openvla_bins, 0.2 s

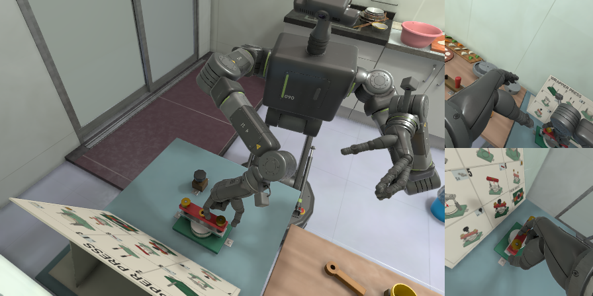R -3 189 704, -13 85 51, -96 -23 15, 36, tips 16 12 124, 16 82 125, 6 44 69, -10 41 61, -22 40 55. L 306 45 575, -90 44 6, -26 -63 73, 96, tips 15 12 123, 21 -106 124, 4 -106 125, -13 -107 122, -28 -104 102. Camera 1515, 6 -71 -71

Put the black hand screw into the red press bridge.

129 122 124 128 128 128 96 127 129 128 127 126 128 128 127 130 128 128 129 128 128 128 128 128 128 128 128 128 255 128 128 128 128 128 128 128 128 128 128 128 128 128 128 128
